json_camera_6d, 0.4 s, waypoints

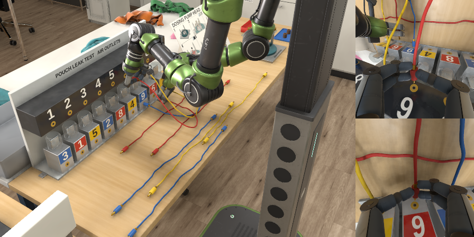R -63 -83 1741, -31 76 56, -43 42 -80, 5, tips 0 -10 125, 12 12 130, -12 12 131. L -166 -154 1542, 1 46 89, -56 74 -37, 4, tips 0 10 125, 12 -11 130, -12 -12 131. Base. Camera 971, -2 -81 -58
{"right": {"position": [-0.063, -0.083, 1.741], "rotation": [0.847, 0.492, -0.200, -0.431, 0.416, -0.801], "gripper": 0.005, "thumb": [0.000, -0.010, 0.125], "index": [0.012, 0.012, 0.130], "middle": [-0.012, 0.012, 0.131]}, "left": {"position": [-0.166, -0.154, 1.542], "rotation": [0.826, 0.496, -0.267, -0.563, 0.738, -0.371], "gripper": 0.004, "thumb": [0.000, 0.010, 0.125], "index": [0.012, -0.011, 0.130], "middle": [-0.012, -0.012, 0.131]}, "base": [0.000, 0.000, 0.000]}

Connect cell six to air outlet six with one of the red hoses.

{"right": {"position": [-0.081, -0.092, 1.750], "rotation": [0.833, 0.507, -0.222, -0.460, 0.408, -0.789], "gripper": 0.000, "thumb": [0.000, 0.010, 0.109], "index": [0.012, -0.008, 0.117], "middle": [-0.012, -0.009, 0.116]}, "left": {"position": [-0.184, -0.161, 1.552], "rotation": [0.841, 0.455, -0.294, -0.540, 0.751, -0.381], "gripper": 0.000, "thumb": [0.000, -0.010, 0.109], "index": [0.012, 0.009, 0.116], "middle": [-0.012, 0.010, 0.116]}, "base": [0.000, 0.000, 0.000]}
